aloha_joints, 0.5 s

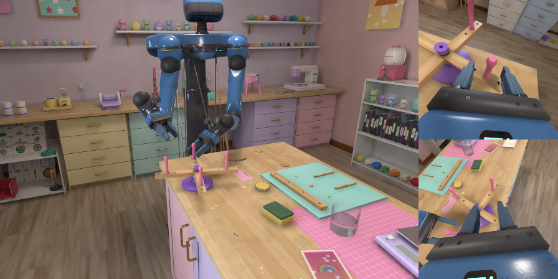R joints 31 28 106 45 -96 141, 631 -363 229, 71 39 -59, 48 -87 0, 40. L joints -32 26 82 42 -69 131, 544 -235 105, 15 -82 -55, -98 -18 0, 60. Torso joints 587. Base. Camera 1721 -614 594, -88 34 -33, 36 93 -1
[-0.555, 0.459, 1.434, 0.731, -1.205, 2.288, 0.64, 0.537, 0.488, 1.848, 0.778, -1.682, 2.460, 0.43, 0.587, 0.000, 0.000, 0.000]

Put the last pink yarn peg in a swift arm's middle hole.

[-0.518, 0.447, 1.599, 0.722, -1.341, 2.368, 0.64, 0.536, 0.489, 1.848, 0.778, -1.683, 2.461, 0.43, 0.587, 0.000, 0.000, 0.000]
